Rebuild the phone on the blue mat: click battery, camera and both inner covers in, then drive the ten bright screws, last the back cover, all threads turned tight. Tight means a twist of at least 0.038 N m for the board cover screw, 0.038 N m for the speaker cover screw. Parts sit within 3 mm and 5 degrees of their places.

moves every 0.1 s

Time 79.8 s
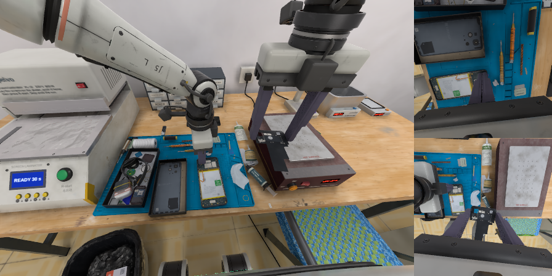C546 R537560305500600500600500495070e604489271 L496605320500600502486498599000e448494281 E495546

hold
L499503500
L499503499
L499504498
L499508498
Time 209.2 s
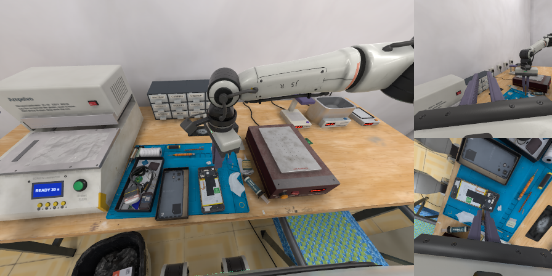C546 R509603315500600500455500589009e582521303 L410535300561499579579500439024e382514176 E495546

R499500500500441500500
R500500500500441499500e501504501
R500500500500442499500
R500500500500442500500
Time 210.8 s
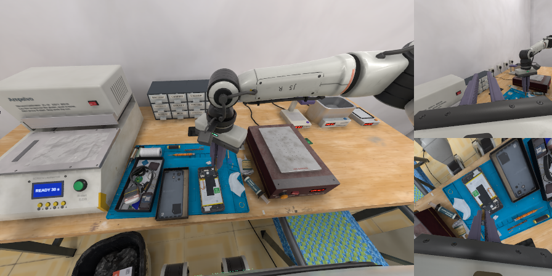C546 R509603315500600500417500556009e582524303 L410535300561499579579500439024e382514176 E495546

R500502500500559500500
R500502500500559500500
R500502499500559500500e499492498
R500502499500559500500
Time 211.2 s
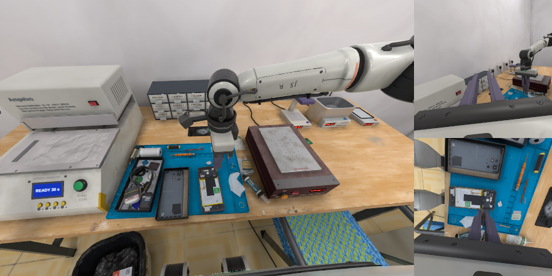C546 R509603315500600500503500600009e581520303 L410535300561499579579500439024e382514176 E495546

R500502499500559500500
R500502500500560500500
R500502500500560500500e497490498
R500502500500559500500
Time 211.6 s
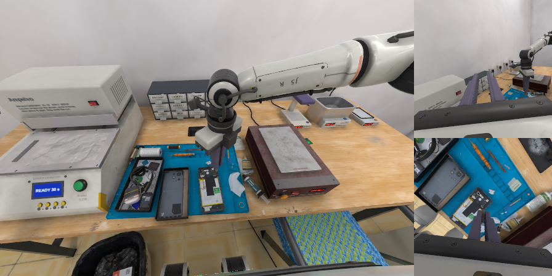C546 R509603315500600500580500560009e581517302 L410535300561499579579500439024e382515176 E495546

R500502500500559500500
R500502500500559500500
R500502499500559500500e495489497
R500502499500559500500
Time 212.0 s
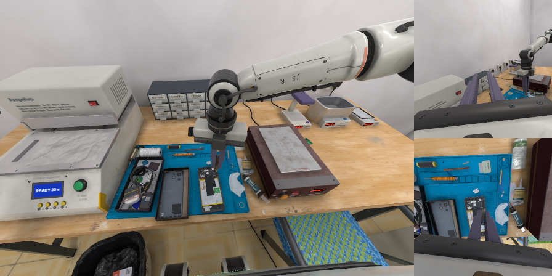C546 R509603315500600500597500476009e579513301 L410535300561499579579500439024e382514176 E495546

R500502500500559500500
R500502500500559500500e493487496
R500502500500555500500
R500502500500534500500
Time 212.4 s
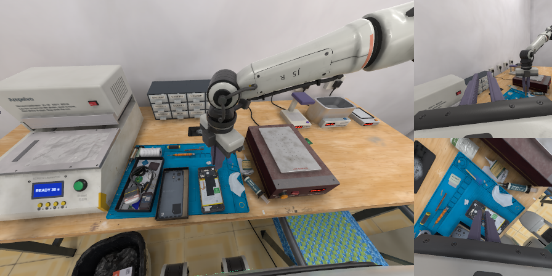C546 R509603315500600500549501413009e577508299 L410535300561499579579500439024e382514176 E495546

R500501500500512500500
hold
hold
R500500500
R499498500500496500500
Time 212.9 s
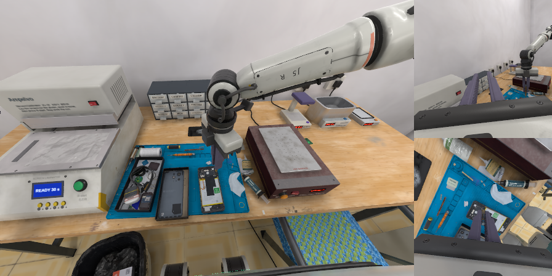C546 R509603315500600500545501411009e577507299 L410535300561499579579500439024e382514176 E495546

R499498500500476500500
R500499501500454500500
R500500501500443500500
R500500500500441500500
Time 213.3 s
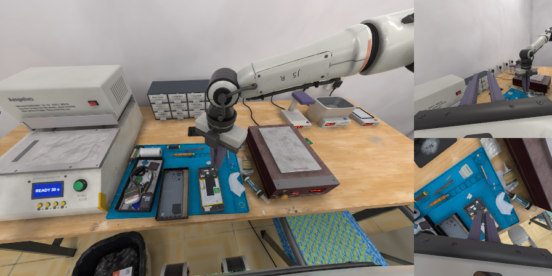C546 R509603315500600500587500451009e578511300 L410535300561499579579500439024e382514176 E495546

R500500500500442500500e504509503
R501500500500442500500
R500500500500442500500
R500501500500442500500
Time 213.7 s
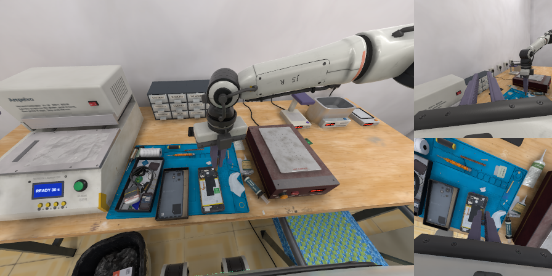C546 R509603315500600500597500526009e580516301 L410535300561499579579500439024e382515176 E495546

R500500501500442500500
R500500501500441500500e502506501
R501500500500441500500
R500500500500442500500
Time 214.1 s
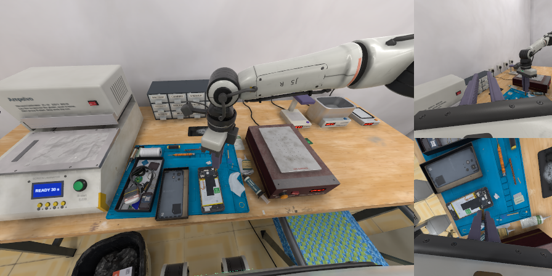C546 R509603315500600500530500596009e581519302 L410535300561499579579500439024e382514176 E495546

R500500500500442500500
R500500500500442500500e502505501
R500500500500442500500
R500500501500441500500
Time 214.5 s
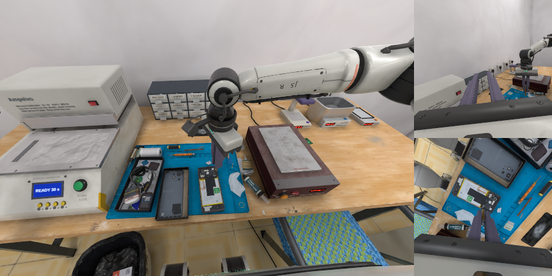C546 R509603315500600500445500583009e582522303 L410535300561499579579500439024e382514176 E495546

R500500500500441500500
R500501500500442500500
R500500500500442500500e499504501
R500500500500442500500
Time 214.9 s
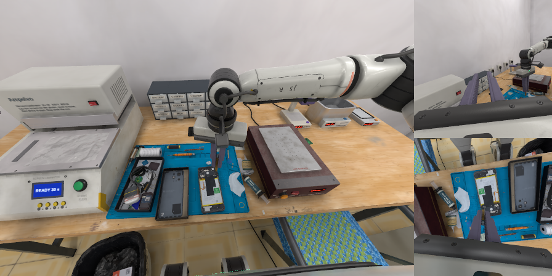C546 R509603315500600500400500509009e583526303 L410535300561499579579500439024e382514176 E495546

R499500500501441500500
R500500500500445500500
R500502499500467499500
R500503499500493500500
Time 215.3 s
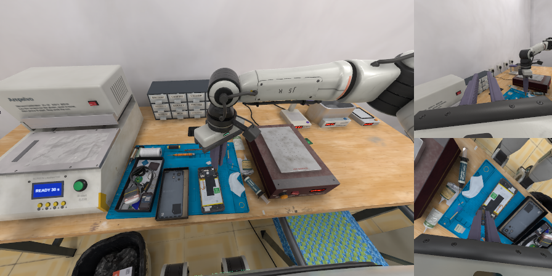C546 R509603315500600500418500443009e583528304 L410535300561499579579500439024e382514176 E495546

R500502500500522500500e500494499
R500502500500547500500
R501502500500557500500
R501502500500559500500
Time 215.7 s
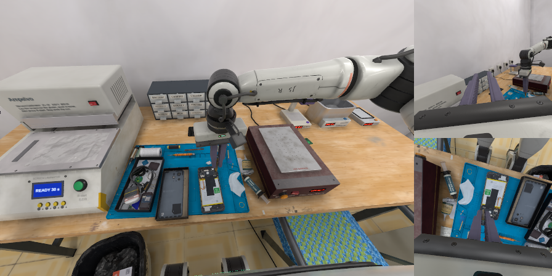C546 R509603315500600500400500493009e583526304 L410535300561499579579500439024e382514176 E495546

R501502500500559500500
R500502500500559500500e499493499
R500502499500560500500
R501502499499560500500
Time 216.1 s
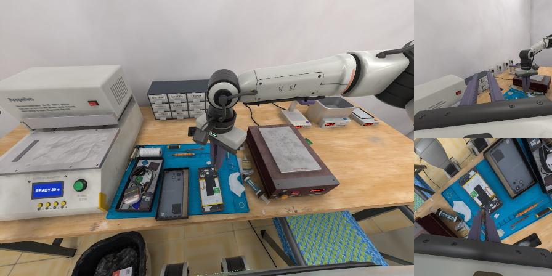C546 R509603315500600501432500573009e582523303 L410535300561499579579500439024e382514176 E495546

R501502499499559500500
R500502500500559500500e500491498
R500502500500559500500
R500502500500559500500
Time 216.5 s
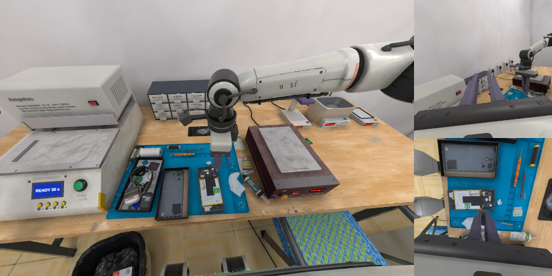C546 R509603315500600500514500599009e582520303 L410535300561499579579500439024e382514176 E495546

R500502499500559500500
R500502499500559500500e497490498
R500502499500560500500
R500502499500560500500
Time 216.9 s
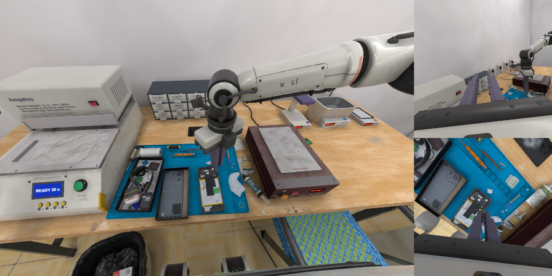C546 R509604315500600500586500551009e581517302 L410535300561499579579500439024e382514176 E495546

R500502499500559500500
R500502499499559500500e496490497
R500502500499559500500
R500502500500559500500
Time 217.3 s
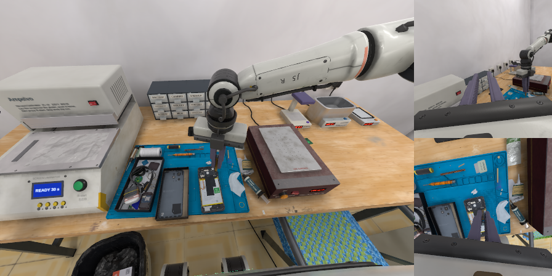C546 R509603315499600500594500466009e579512301 L410535300561499579579500439024e382514176 E495546

R500502499500559500500
R501502499500555500500
R501502500499535500500
hold
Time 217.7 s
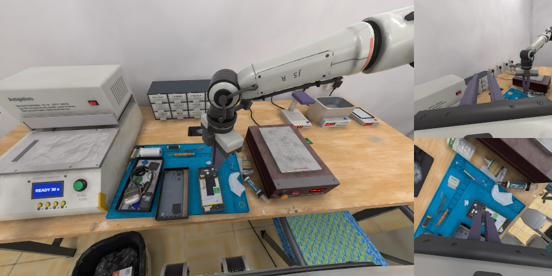C546 R509603315499600501550501413009e578509299 L410535300561499579579500439024e382514176 E495546

hold
R500502499500501499500
hold
hold
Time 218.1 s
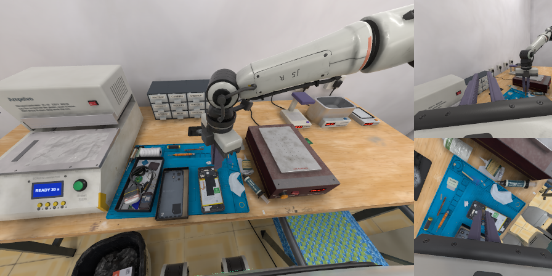C546 R509603315500600500545500411009e577509299 L410535300561499579579500439024e382514176 E495546

R500500500
R500498500500496500500
R500498500500475500500e502502501
R500499500500453500500
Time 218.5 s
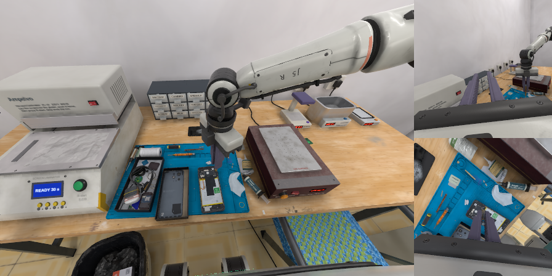C546 R509603315500600500559500419009e578509300 L410535300561499579579500439024e382514176 E495546

R500500500500444500500
R500501500500442500500
R501500501500442500500
R501500500500442500500e503508502
